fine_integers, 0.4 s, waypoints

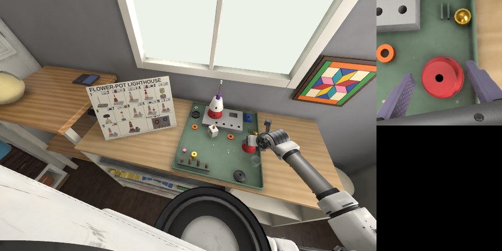R 727 -164 64, 48 12 -87, 26 -96 1, 72. Base. Camera 242 24 697, 60 20 -78, 32 -95 0
72732,-16377,6446,-29554,-4018,-7910,7239,0,0,0

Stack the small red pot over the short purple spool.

72742,-16384,5796,-29564,-4017,-7919,3239,-1,1,0
